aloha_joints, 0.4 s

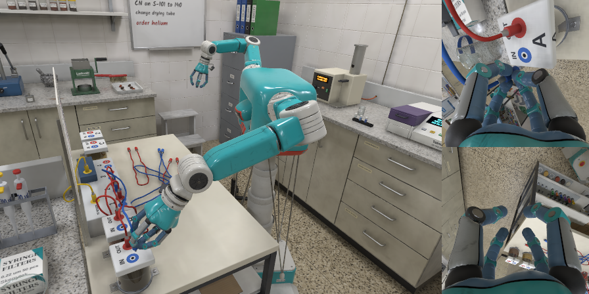R joints 74 120 -63 131 106 -73 -57, 330 -443 245, 29 0 -96, 1 100 0, 34, tips 0 -24 124, 24 0 123, 0 24 123, -24 0 123. L joints 71 102 -92 79 -69 33 -141, 487 694 153, 60 13 -79, -46 -74 -48, 3, tips 0 3 120, 15 0 121, 0 -14 121, -5 0 123. Torso joints 503. Base. Camera 366 1202 649, -10 -89 -44, -99 10 4
[1.236, 1.783, -1.611, 1.381, -1.212, 0.572, -2.462, 0.03, 0.000, 0.003, 0.120, 0.015, 0.000, 0.121, 0.000, -0.014, 0.121, -0.005, 0.000, 0.123, 1.292, 2.090, -1.093, 2.289, 1.849, -1.269, -1.002, 0.27, 0.000, -0.024, 0.124, 0.024, 0.000, 0.123, 0.000, 0.024, 0.123, -0.024, 0.000, 0.123, 0.503, 0.000, 0.000, 0.000]

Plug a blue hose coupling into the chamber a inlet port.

[1.200, 1.778, -1.626, 1.415, -1.223, 0.461, -2.412, 0.00, 0.000, -0.019, 0.102, -0.018, -0.001, 0.096, -0.001, 0.019, 0.093, 0.030, 0.000, 0.087, 1.292, 2.089, -1.093, 2.289, 1.849, -1.270, -1.001, 0.27, 0.000, -0.024, 0.124, 0.024, 0.000, 0.124, 0.000, 0.024, 0.123, -0.024, 0.000, 0.124, 0.503, 0.000, 0.000, 0.000]
